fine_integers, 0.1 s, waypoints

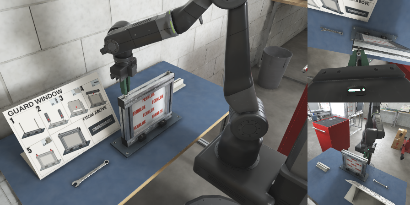R 477 182 1068, 0 0 -100, 29 -96 0, 12. Base. Camera -149 688 1608, 55 -58 -60, -72 -69 1
47750,18247,106778,31044,4555,7,1206,0,0,0

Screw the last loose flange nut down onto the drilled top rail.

48044,18262,106664,31045,4453,9,0,3,42,-4
